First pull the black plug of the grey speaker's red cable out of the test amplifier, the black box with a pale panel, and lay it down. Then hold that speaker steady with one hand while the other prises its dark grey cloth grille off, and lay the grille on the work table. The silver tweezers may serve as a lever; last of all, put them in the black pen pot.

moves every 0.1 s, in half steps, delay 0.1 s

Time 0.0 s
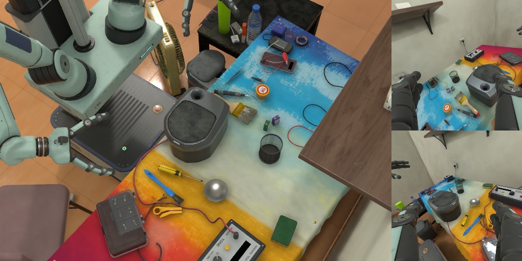C562 R410835415590539521510528405152t500408677i515590678m485590678e331749465 L495818523533536413406524474153t500592677i515409678m485409678e439781665

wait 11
Le488488494
Le481482489
Le484482489
hold
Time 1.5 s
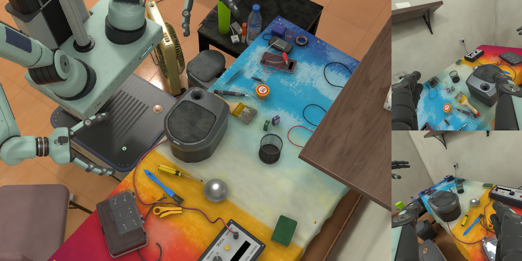C562 R410835415590539521510528405152t500408677i515590678m485590678e331749465 L495818523533536413406524474153t500592677i515409678m485409678e436778664

Le490488493
hold
Le490490493
hold
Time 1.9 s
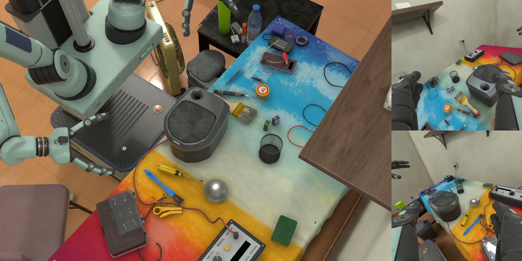C562 R410835415590539521510528405152t500408677i515590678m485590678e331749465 L495818523533536413406524474153t500592677i515409678m485409678e434776662

Le492492493
hold
Le494492495
hold
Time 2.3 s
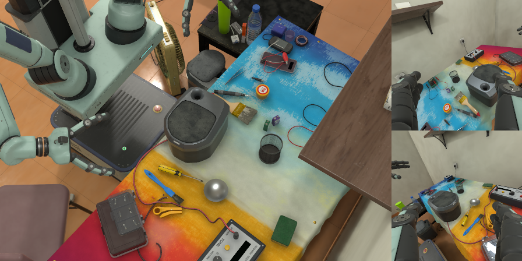C562 R410835415590539521510528405152t500408677i515590678m485590678e331749465 L495818523533536413406524474153t500592677i515409678m485409678e433775661

hold
Le494494495
hold
hold
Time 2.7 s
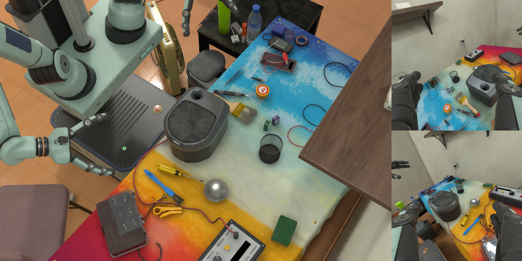C562 R410835415590539521510528405152t500408677i515590678m485590678e331749465 L495818523533536413406524474153t500592677i515409678m485409678e432774661

Le495494496
hold
hold
Le494494495
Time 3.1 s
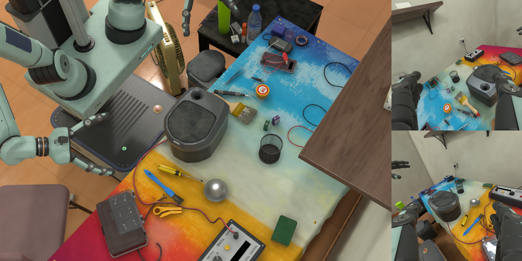C562 R410835415590539521510528405152t500408677i515590678m485590678e331749465 L495818523533536413406524474153t500592677i515409678m485409678e431773660

hold
hold
Le495494496
hold
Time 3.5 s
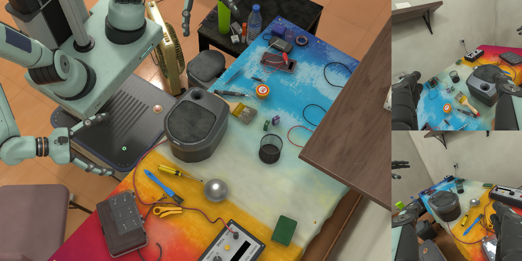C562 R410835415590539521510528405152t500408677i515590678m485590678e331749465 L495818523533536413406524474153t500592677i515409678m485409678e430772659

R511502494500502503500t500504500i500497500m500497500 L503504490502500503500t500496500i500504500m500504500
R525508486499506506500t500507500i500493500m500493500 L506510472508502507500t500493500i500508500m500508500
R544514476499508508500t500510500i500490500m500490500 L512518450515504513500t500490500i500510500m500510500
R560520466500512513500t500510500i500489500m500489500 L514524433521504517500t500489500i500510500m500510500
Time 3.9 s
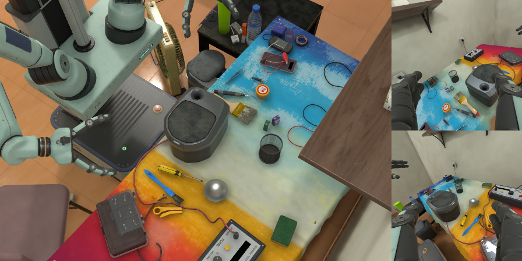C562 R413836413589542519507528404149t500414677i515585679m485585679e332749464 L496819519531540414405522476149t500587677i515416678m485416678e433765651

R568522463499514516500t500509500i500490500m500490500 L515526425522504519500t500491500i500510500m500510500
R565520463498514514500t500507500i500490500m500490500 L517526427520506520500t500492500i500511500m500511500e544448390
R562520465498514514500t500506499i500490499m500490499 L516524429519506518500t500494500i500511500m500511500e541458393
R564518466498514514500t500506499i500490499m500490499 L516524429517504515500t500494500i500511500m500511500e524458383
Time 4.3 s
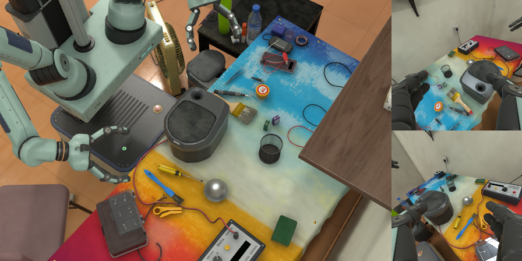C562 R427840406586550512496528404125t500425677i515572679m485572679e334751458 L499825504521557420402511482125t500575677i515428678m485428678e441753627

R563518467498514514500t500507500i500489500m500489500 L516524429515502513500t500494500i500509500m500509500
R562518465497514512500t500508500i500489500m500489500 L516524429511502511500t500493500i500504500m500504500
R568522463497514515500t500508500i500489500m500489500 L517524424507502510500t500492500i500503500m500503500e507480371
R574524458498516517500t500508500i500488500m500488500 L520528414505502506500t500499500i500503500m500503500e515492375
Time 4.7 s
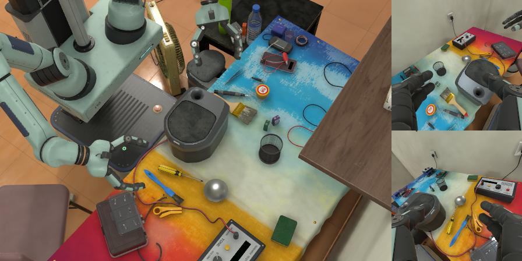C562 R440845398581559503485527405104t500433677i515559678m485559678e339753451 L502830489513566426401503485108t500567677i515438678m485438678e442746599

R580524456498516517500t500508500i500488500m500488500 L520532409502502506500t500503500i500500499m500500499
R578524457498516517500t500509500i500495500m500495500 L519528410497500502500t500501500i500501500m500501500
R577522459497516515500t500509500i500495500m500495500 L518526415493500500500t500496499
R573520461497516515500t500509500i500496500m500496500 L517524421493500498500t500483500i500512500m500512500
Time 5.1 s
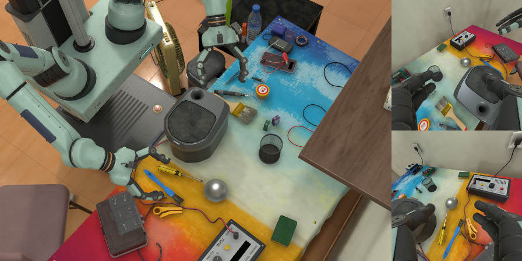C562 R456851389573568495472523407083t500443677i515548678m485548678e349758442 L506837470510567427401500486106t500567677i515439678m485439678e448748577

R569520462497516515500t500509500e571518478 L517522421493498498500t500498500i500501500m500501500
R569522462497516515500t500508499i500493499m500493499e574522478 L515522421490498497500t500497500i500502500m500502500
R574524458497516515500t500501500i500499500m500499500e585528480 L516524417490498497500t500505499i500494500m500494500
R583526456498516517500t500501500e599534484 L522526410490498497500
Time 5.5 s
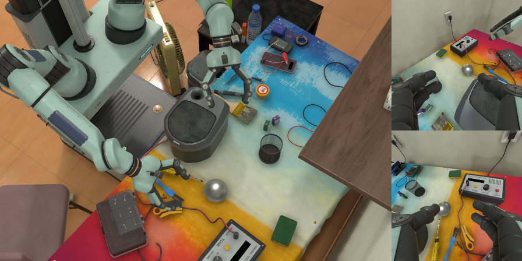C562 R473856380563576486458517411067t500453676i515542678m485542678e365763437 L510843451511563423401500486096t500560677i515443678m485443678e454753562

R587528453497518520500t500501501e615540492 L523528402490500497500t500502500
R588528450497518520500t500502500e627546501 L520528399490500497500
R586528454496518518500e626552506 L520526404492498499500
R578526457496516518500 L520524411492498499500
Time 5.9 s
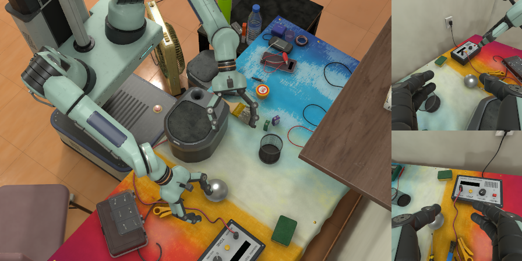C562 R489861371552583479448512416068t500454677i515544678m485544678e390773436 L514848432511559420401500486101t500562677i515440678m485440678e460763546

R571522461497514515500 L518522418490498497500
R562520465497512512500 L518520425492498496500
R552518470497512512500 L516518429493498498500e510546447
R545514473497510510500 L514518423493500498500e508554441
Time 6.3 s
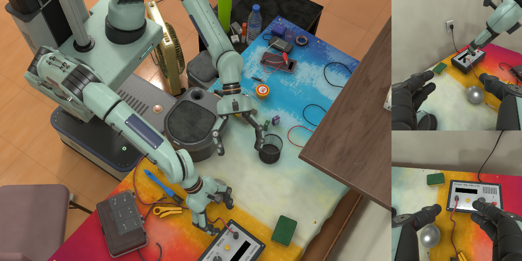C562 R503866363540588474439504421067t500454676i515544678m485544678e410788436 L518854415512555418401500485101t500562677i515440678m485440678e464773534

R541512478498508507500 L519526410492500499500
R529510485498506504500 L521538403490498497500
R515506493 L520550404
R503500498 L517560411493498498500
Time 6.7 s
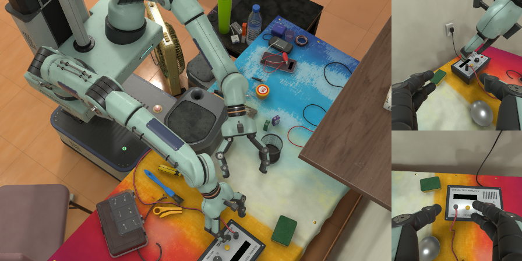C562 R510869359534589471435500424067t500454676i515544678m485544678e418799436 L522863394513551415401500485101t500562677i515440678m485440678e466790519

L515570418
L516580429496498498500
L513582442
L510572454
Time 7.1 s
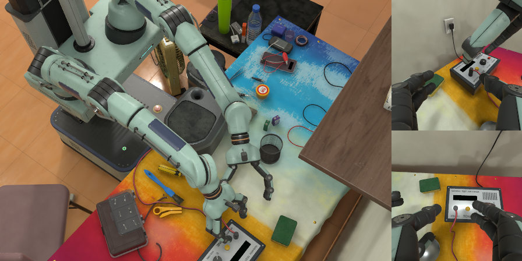C562 R510869359534589471435500424067t500454676i515544678m485544678e418799436 L524877380513550414401499485101t500562677i515440678m485440678e467814507

L508552468
L505530481
L504512492
hold
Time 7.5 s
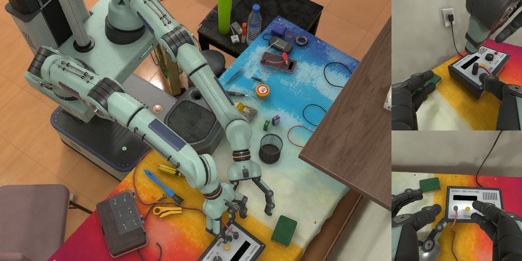C562 R510869359534589471435500424067t500454676i515544678m485544678e418799436 L525887374513549414401500485101t500562677i515440678m485440678e468827504

hold
hold
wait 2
L500502500
L500506497
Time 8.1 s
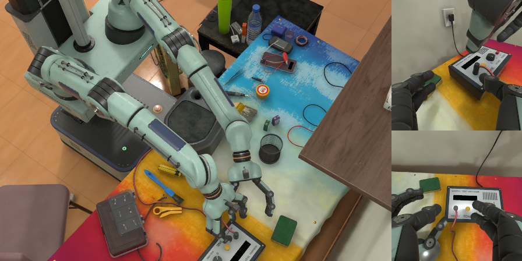C562 R510869359534589471435500424067t500454676i515544678m485544678e418799436 L525887374514549414401500485101t500562677i515440678m485440678e468827504

L500510497
L502512499
L502510499
L500510497
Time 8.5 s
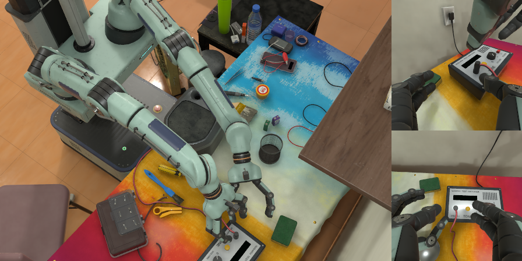C562 R510869359534589471435500424067t500454676i515544678m485544678e418799436 L526889374514549414401500484101t500562677i515440678m485440678e468830504

L499510498
L500510500
L502510499
L502510499
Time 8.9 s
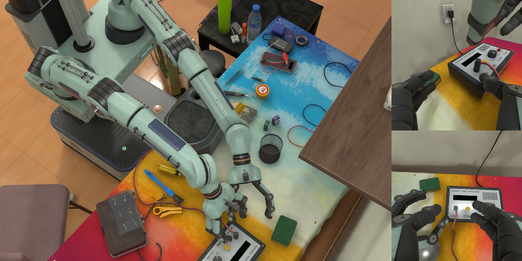C562 R510869359534589471435500424067t500454676i515544678m485544678e418799436 L526892373514549414401500485101t500562677i515440678m485440678e468832503

L502512499
L502512499
L502512499
L502510499
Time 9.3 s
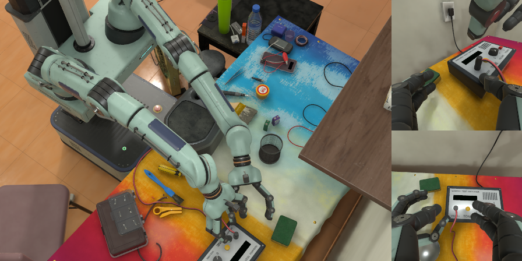C562 R510869359534589471435500424067t500454676i515544678m485544678e418799436 L526894373514549414401500485101t500562677i515440678m485440678e468835503

L500510500
L499510498
L499512498
L500500500500500500500
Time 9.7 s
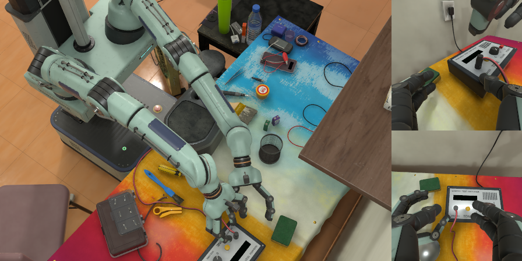C562 R510868359534589471435500424067t500454676i515544678m485544678e418799436 L526895373513548413401499485101t500562677i515440678m485440678e469837503

hold
hold
hold
hold
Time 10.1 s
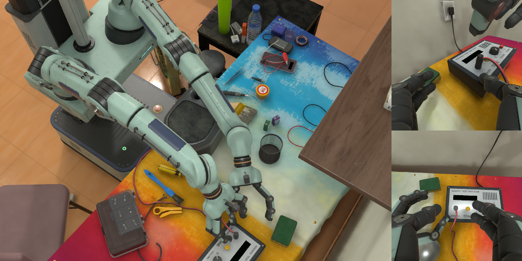C562 R510869359534589471435500424067t500454676i515544678m485544678e418799436 L526895373513549414401499485100t500562677i515440678m485440678e469836503

hold
R503516500t500501500i500499500m500499500 L499502498
R506534498t500504500i500496500m500496500
R509558495t500508500i500492500m500492500 L500504500
R512570493t500511500i500489500m500489500 L500506500
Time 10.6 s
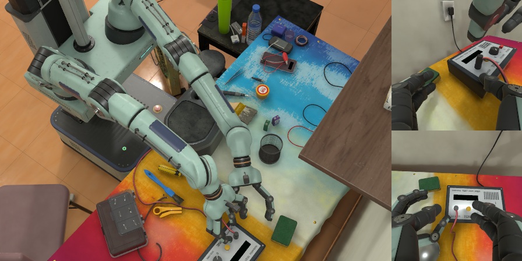C562 R511873359534589471435500424064t500456677i515542678m485542678e419802435 L526895373513548414401499485100t500562677i515440678m485440678e469837503

R510574497t500512500i500488500m500488500 Lt500500499
R508562497t500512500i500488500m500488500 L500506500
R503544498t500501500i500499500m500499500
R502532499t500511497i500491498m500491498
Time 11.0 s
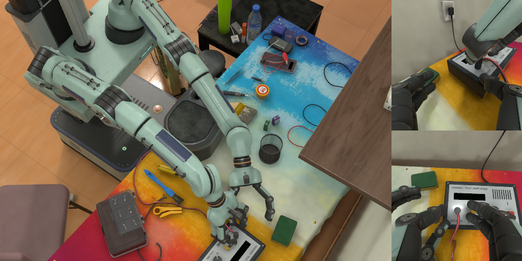C562 R513887358534589471435500424036t500470677i515529678m485529678e422809434 L526895373513548413401499485100t500562676i515440678m485440678e469837503

R500516500t500501500i500499500m500499500
Rt500504500i500496500m500496500 Lt500500501
Rt500503500i500497500m500497500
Rt500521492i500484495m500484495
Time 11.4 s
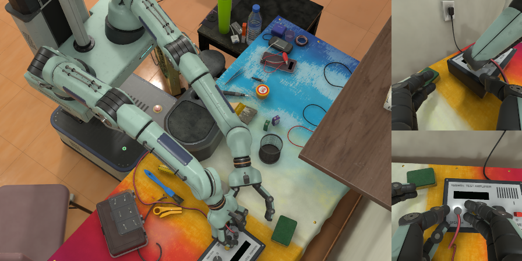C562 R513890358534589471435500424030t500473676i515526678m485526678e422810434 L526895373513548413401499484100t500562676i515440678m485440678e469837503

Rt500501500i500499500m500499500
Rt500500502i500498501m500498501
Rt500491504i500501503m500501503
hold
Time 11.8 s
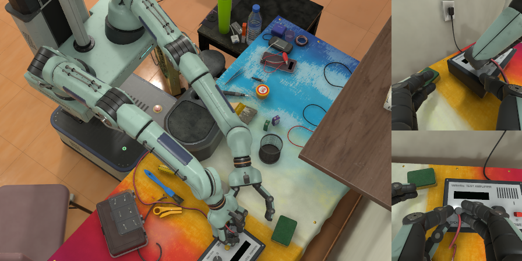C562 R513890358534589471435500424020t500479676i515521677m485521677e422810434 L526895373513548413401499485101t500562677i515440678m485440678e469837503

Ri500496500m500496500
Ri500495500m500495500
Ri500495500m500495500
Ri500495500m500495500
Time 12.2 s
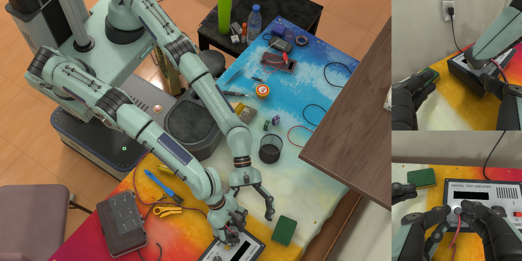C562 R513890358534589471435500424018t500476676i515516678m485517678e422810434 L526895373513548413401499485100t500562677i515440678m485440678e469837503

Ri500495500m500500499
Ri500495500m500501500
Ri500495500
Rt500505499i500496499m500496499
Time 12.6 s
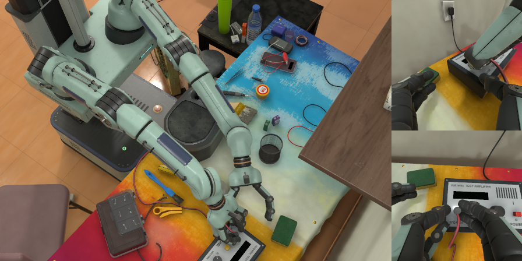C562 R513890358534589471435500424016t500476676i515511678m485516678e422810434 L526895373513548413401499485100t500562677i515440678m485440678e469837503

Rt500516494i500488494m500487495
Rt500526489i500481490m500479491
Rt500524488i500480489m500479490
Rt500522489i500482491m500479490
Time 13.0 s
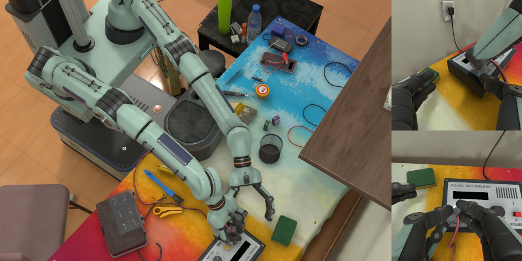C562 R513890358534589471435500424003t500484674i515506676m485513677e422810434 L526895373513548413401499485100t500562677i515440678m485440678e469837503

Ri500483492m500478490
Rt500521490
Ri500485493
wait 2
R501494502
R501488502
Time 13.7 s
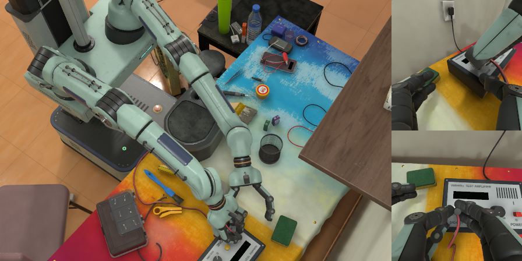C562 R513890358534589471435500424002t500484674i515504676m485513677e422810434 L526895373513548413401499485100t500562677i515440678m485440678e469837503

R501482502
R501476502t500521490m500476489
R500472500
R500470500
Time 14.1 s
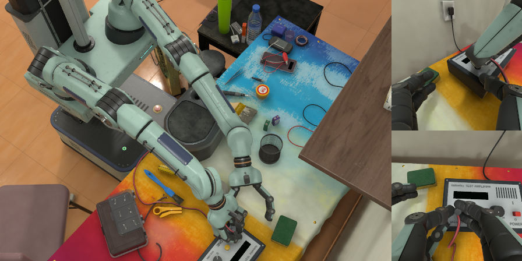C562 R513888358534589471435500424000t500485674i515501675m485513678e422809434 L526895373513548413401499485100t500562677i515440678m485440678e469837503

R501480502t500521490i500490495m500474488
R500494500 Lt500501500
R500494500
hold
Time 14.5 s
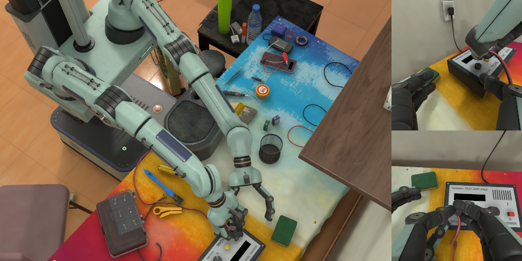C562 R513884358534589471435500424000t500486674i515500675m485513678e421808434 L526895373513548413401499485101t500562677i515440678m485440678e469837503

L500506500
hold
Ri500492496m500473486
L501502502
L502496506
R491500495500502500500t500518491i500494497m500474487 L504486512
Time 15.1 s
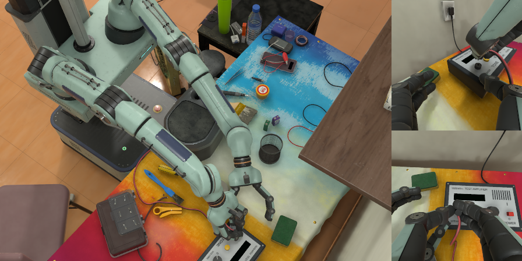C562 R513884358534589471435500424000t500486674i515500675m485513678e421808434 L526895373513548413401499485101t500563677i515440678m485440678e469836504

R475496487502508499500t500513495i500498500m500478490 L506476518502500499500
R452492471503514498500i500499500m500479490 L507464522504500499500
R431490457505520496500 L507458525508500501500t500499500
R414494450505526496500i500498499 L505452529513500500500
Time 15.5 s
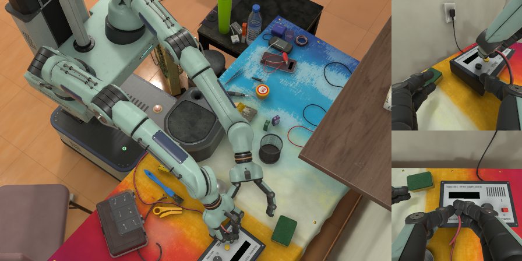C562 R506884354533589470429502429000t500485674i515501675m485514678e417802432 L527890377513550414401500484101t500563677i515440678m485440678e469825505

R404494448505528496500 L502452532517500502500
R402498452506528498500 L499450531521500504500
R399504454506528498500m500478489 L498454530522500503500
R397510458506528498500 L499456528522498503500
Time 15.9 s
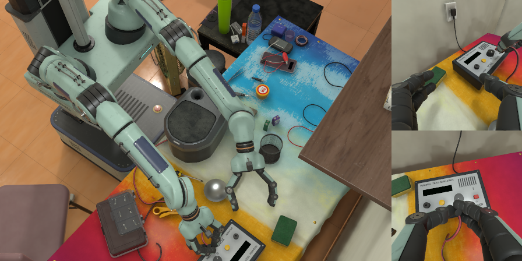C562 R486883343529590467417507445000t500485674i515501675m485514678e407794429 L528880383512560421401500484100t500562677i515440678m485440678e464815505

R398510463505526496500 L498456527522498503500
R409528467505524496500t500516493i500497499m500476488 L497460525522500503500
R428558475504518499500t500515493 L497464525520500503500
R454580483503512500500t500516493 L499470521517500502500
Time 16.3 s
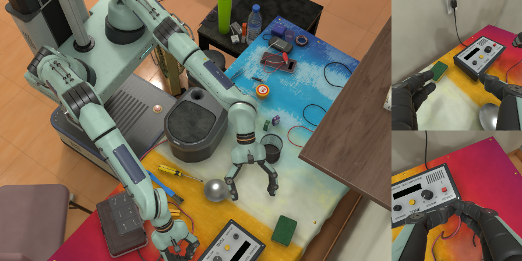C562 R466888335526590465408511461000t500485674i515501676m485514678e400791426 L527872389512572431401500484100t500562677i515440678m485440678e462813504

R480586493t500515493 L498472517514500502500
R497574500t500514493i500498499 L497480512511500501500
R502556503 L499486508507500502500
R501530502t500513494m500477489 L500492507504500502500
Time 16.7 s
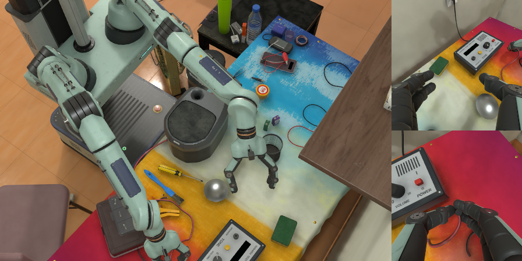C562 R462904334524591465407511465000t500485674i515502676m485514678e402798422 L527867393511578438401501483100t500562677i515440678m485440678e463814505

R498512501i500499500
hold
hold
hold
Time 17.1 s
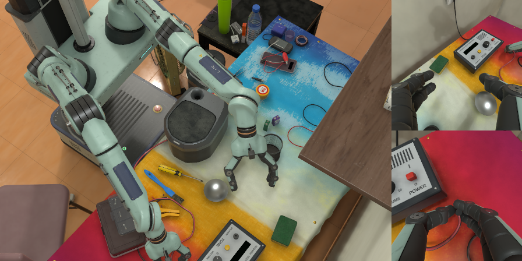C562 R461907334524591465407511465000t500485674i515502676m485514678e402799422 L527866393510579439401500483100t500562677i515440678m485440678e464815505

Rt500509496m500482492 L499496518502502499500t500499500i500502500m500502500
Rt500503499i500499500m500494498 L497492538504504499500t500495500i500505500m500505500
Rt500499500i500501500m500501500 L494488558506506501500t500492500i500509500m500509500
L493492569506508501500t500489500i500511500m500511500
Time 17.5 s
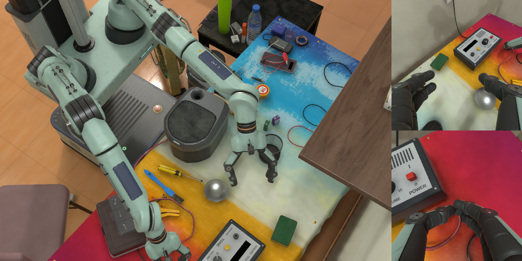C562 R461907334524591465407511465001t500484674i515502676m485515679e402799422 L526865400509580441401501486092t500558677i515444678m485444678e460804507

R501490502t500499500i500502500 L491490583507512500500i500512498m500512498e473418531
R501470502i500502500m500500499 L488486595510512500500t500494500i500512492m500512492
R500442507499496498500t500497500i500503500m500502500 L489484604511514501500t500494496i500511487m500511487
R500420520499488498500t500492500i500511500m500508499e467444513 L489484607511514501500t500492491i500510484m500510484
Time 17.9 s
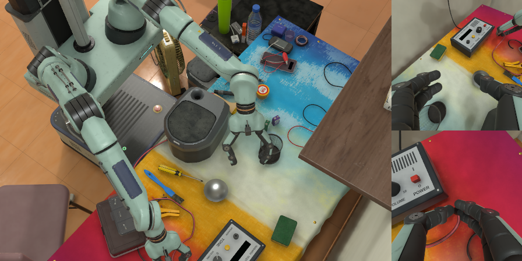C562 R462899335525590465408512463007t500482675i515505676m485517678e401795423 L524862422504583445400502496064t500547675i515461668m485461668e455786515

R499416538499480498500t500485501i500521501m500512499e455434517 L490484609511514501500t500490487i500510489m500510489
R500430556497470500500t500484502i500523502m500513500e450432521 L488486605511514501500t500490485i500510494m500510494
R501452567498462501500t500486502i500520502m500512501 L491488606513516500500t500490490i500505499m500505499
R504466570498460501500t500488501i500515501m500510501 L492490607513518500500t500493495i500504500m500504500
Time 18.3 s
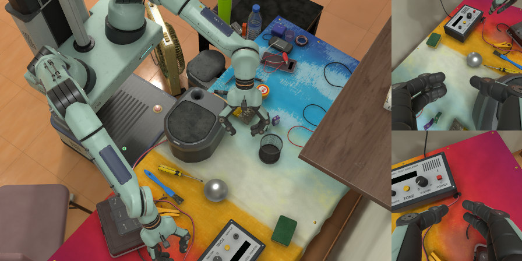C562 R462885347533590470419511443043t500464676i515529678m485531678e391781427 L521859444498587450400502507041t500534659i515471660m485471660e454773527

R503476569497460500500t500488500i500513500m500511500 L492492607512518499500t500495499i500504500m500504500
R504478570499462498500t500488500i500512500m500511500 L493492606513520497500t500495500
R502478572499462498500t500488500i500512500m500512500 L493494606515524496500t500503502i500503499m500503499
R502478572500460500500t500488500i500512500m500512500 L496498606516524498500t500492496i500509497m500509497e500474543
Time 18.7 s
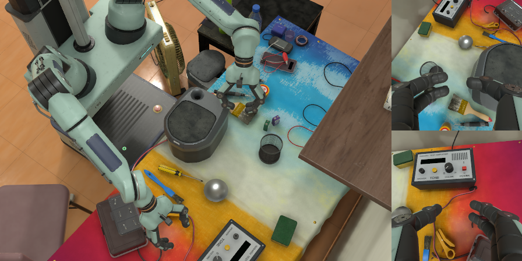C562 R463881360540589477435510424067t500452677i515542678m485542678e381774430 L519858464494590457402503520034t500530659i515474660m485474660e454763540

R503478569498460501500t500488500i500512500m500512500 L497502608515526496500t500497499i500501500m500501500
R504478568497460500500t500488500i500512500m500512500 L496502606516528495500t500493497i500504499m500504499
R503480569499462498500t500488500i500512500m500512500 L497504608518530494500t500500502i500496502m500496502
R503480569499462498500t500489500i500512500m500512500 L499506607518532494500t500501501i500497501m500497501
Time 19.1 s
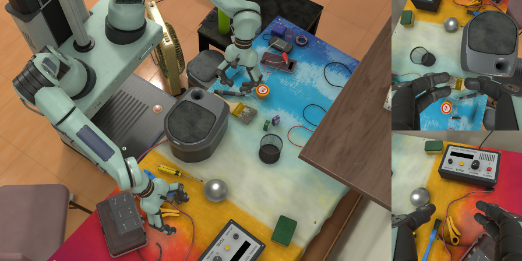C562 R463876377545588489463508408100t500436677i515557678m485558679e372769431 L517859489490595469409504542027t500526658i515477659m485477659e454758550

R504478570500460500500t500489500i500512500m500512500 L499508607517532492500
R504478570500460500500t500489500i500512500m500512500 L497510608517532492500
R504478570499462498500t500488500i500512500m500512500 L497518604517532492500e494486532
R504478568497462500500t500488500i500512500m500511500 L497534598520530493500
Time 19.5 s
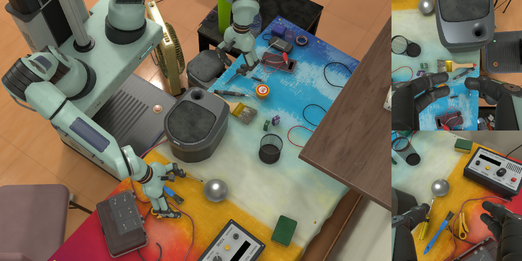C562 R464872390547588499487506401124t500424677i515570679m485570679e366766433 L516862509489597480420504560030t500527658i515475660m485475660e453754560

R504478568497460500500t500488500i500512500m500511500 L498554585518524491500
R504480568498460501500t500490500i500511499m500511499 L501574570517520489500
R504480570500462500500i500511499m500511499 L501590547515514491500
R505480569500462500500t500495500i500509500m500510500 L500600526513508490500
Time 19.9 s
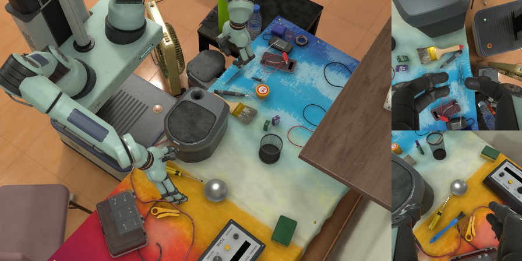C562 R465867405546588511515504401151t500410677i515584678m485584678e364764435 L516876524494600493431501572030t500527658i515475660m485475660e455755559

R505478569497460500500i500506500m500506500 L499602511511502491500
R505478569497460500500 L500596503508500491500e519536440
R505478569500462500500 L501580502505500494500e518534448
R505480569500462500500 L500556500504500495500
